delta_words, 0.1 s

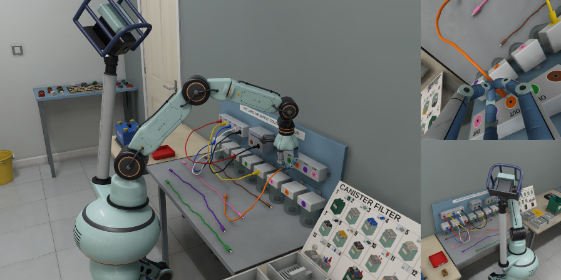R 303 637 1313, 5 100 4, 67 -7 74, 0, tips 0 -2 146, 10 8 145, -6 3 142. Base. Camera 871, 0 37 93, 100 0 0

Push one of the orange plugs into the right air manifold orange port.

R right 4 up 2 away 2 ccw 1 open 50t500534468i461474456m535480461 B500500500
